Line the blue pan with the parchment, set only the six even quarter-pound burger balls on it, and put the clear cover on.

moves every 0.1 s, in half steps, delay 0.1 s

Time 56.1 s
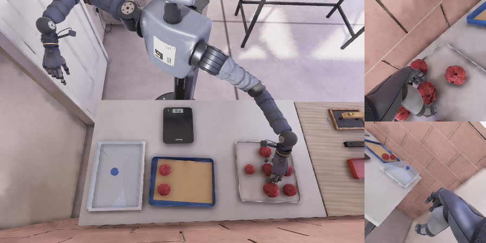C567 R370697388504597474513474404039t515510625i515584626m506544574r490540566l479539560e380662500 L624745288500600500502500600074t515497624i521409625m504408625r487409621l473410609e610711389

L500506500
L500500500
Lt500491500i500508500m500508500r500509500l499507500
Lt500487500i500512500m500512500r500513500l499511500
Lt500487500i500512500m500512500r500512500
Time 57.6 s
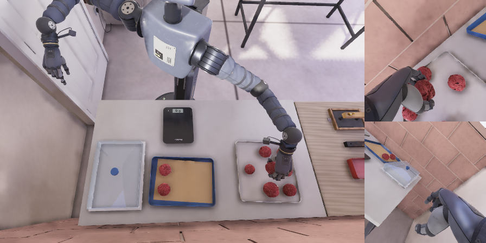C567 R370697388504597474513474404039t515510625i515584626m506544574r490540566l479539560e380662500 L620731288500600500502500600047t515484625i521422626m504420626r487426621l473424609e612707387

L403482476t500496499m500503499l500502500e503490478
L395496476i500502499r500501500e500496472
L393498476i500502500r500501500e498496466
L395500476
L395500474
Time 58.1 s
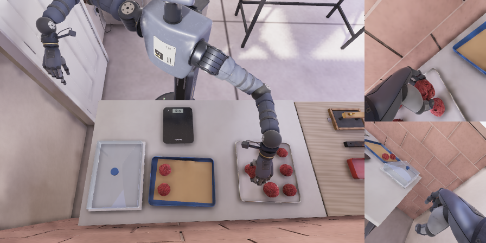C567 R370697388504597475513474404039t515510625i515584626m506544574r490540566l479539560e380662500 L594727282500600500502500600044t516482624i521424625m504422625r487428621l473426609e613705380

L393498474
L393498476r500501500
L395498476
L395498476e494454428
L395498476t500498500
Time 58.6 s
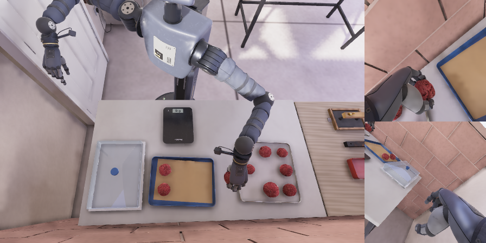C567 R370697388504597474513474404039t515510625i515584626m506544574r490540566l479539560e380662500 L565727275501600500502500600044t516482624i521424626m504422625r487428621l473426609e611700365

L397500476500502502500
L409498479t499499500e485406419
L433498484l500501500e481432439
L451498487500498502500e472498460
L453500489e462554472
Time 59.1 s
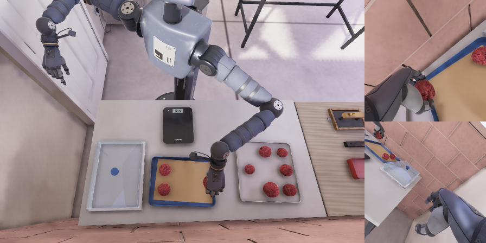C567 R370698388504597475513474404039t515510625i515584626m506544574r490540566l479539560e380662500 L542727270501600500502500600045t515483624i521424626m504422625r487428621l473427609e608680344

L447500487t500498500i500500499e447578473
L425500482
L405502479
L401512478t500496500i500501500
L417524481
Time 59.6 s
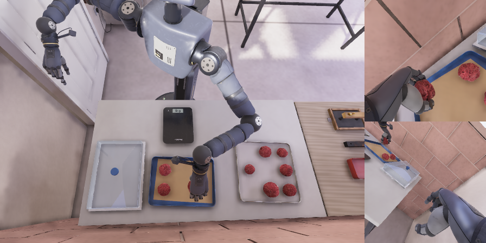C567 R370697388504597475513474404039t515510625i515584626m506544574r490540566l479539560e380662500 L520729264500600501502499600045t515483624i521424625m504422625r487428621l473427609e586701332

L451532489
L482534497
L498522500t500498500
hold
hold
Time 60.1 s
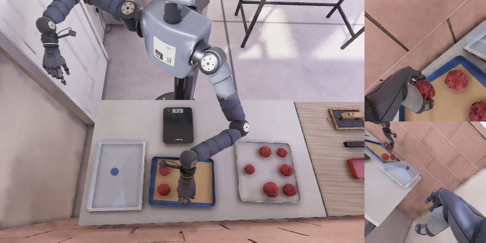C567 R370697388504597474513474404039t515510625i515584626m506544574r490540566l479539560e380662500 L513735263500600500502500600044t515482625i521424625m504422625r487428621l473427609e579706331

Lt500499499
L500502500
L502518500t500499500i500500501
L502534502t500497500i500501500
L500542502t500496500m500502500
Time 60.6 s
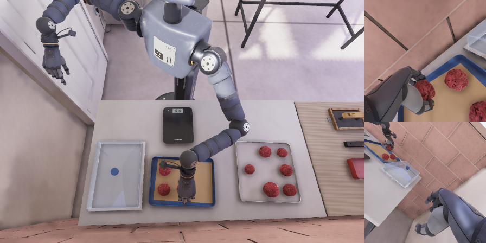C567 R370697388504597474513474404039t515510625i515584626m506544574r490540566l479539560e380662500 L513738263500600500502500600046t515484624i521424625m504422625r487428621l473427609e579706332

L500540500
L500534500
L500526500t500497500
L500514500t500501500i500497500m500498500r500496501l500496501
Lt500508500i500491501m500492500r500488501l500488501
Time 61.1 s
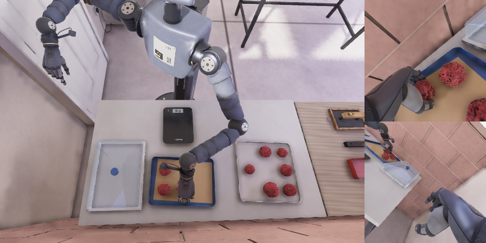C567 R370697388504597474513474404039t515510625i515584626m506544574r490540566l479539560e380662500 L513747263500600500502500600044t515483624i521424625m504423625r487428621l473427609e579710334

Lt500512500i500487500m500489500r501486500l500483499
Lt500511500i500490500m500491500r500487499
hold
hold
hold
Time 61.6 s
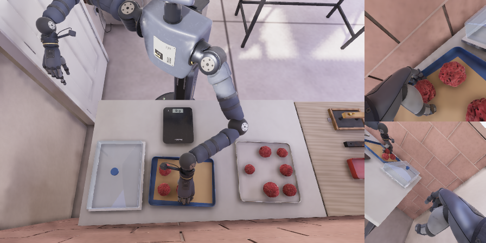C567 R370697388504597474513474404039t515510625i515584626m506544574r490540566l479539560e380662500 L513747263500600500502500600070t515495624i521411625m504411625r487411621l473409608e579710334

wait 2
L500476500t500502500i500498500m500498500r500497500l500498499
L502450502
L506426502
L514416507i500499500l500501501
L543434518
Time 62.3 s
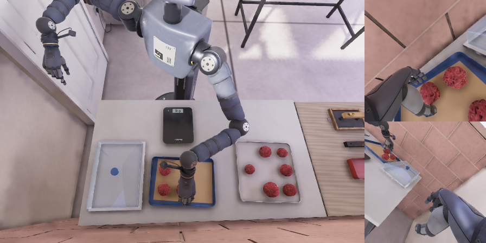C567 R370697388504597474513474404039t515510625i515584626m506544574r490540566l479539560e380662500 L513738263500600500502500600073t515497624i521409625m504409625r487408621l473407608e580707332

L574460532l500500501e581448525
L592484541l500499500
L594496541e607404552
L574502532e584396543
L549502523e552422531
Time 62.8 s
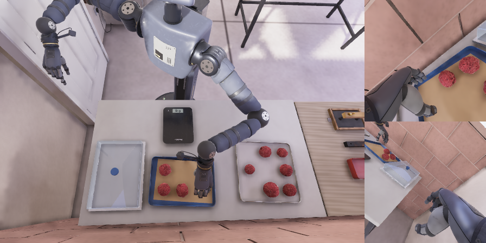C567 R370697388504597474513474404039t515510625i515584626m506544574r490540566l479539560e380662500 L532728271500600500502500600074t515498624i521409625m504409625r487408621l473407608e601690340

L535504520e530466528
L535502518e520514535
L541502518e515552547
L563504526
L586506537
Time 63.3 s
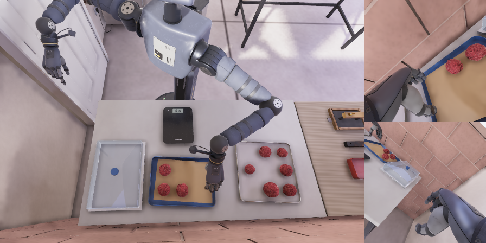C567 R370697388504597474513474404039t515510625i515584626m506544574r490540566l479539560e380662500 L543728277499600500502500600074t515498624i521409625m504409625r487408621l473407608e610686350

L602504544
L604502546
L602502546
L600504544
L600504542e503514586
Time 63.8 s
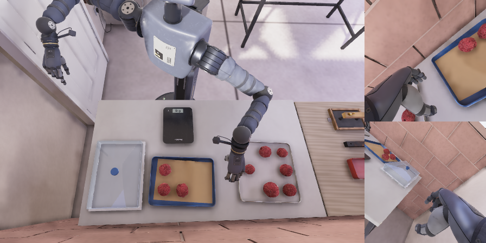C567 R370697388504597474513474404039t515510625i515584626m506544574r490540566l479539560e380662500 L569729288499600500502500600074t515498624i521409625m504409625r487408621l473407608e613704377

L600504544e501506580
L600504544e498504574
L600504544e488514563
L600504544e477526551
L598506544e481518545
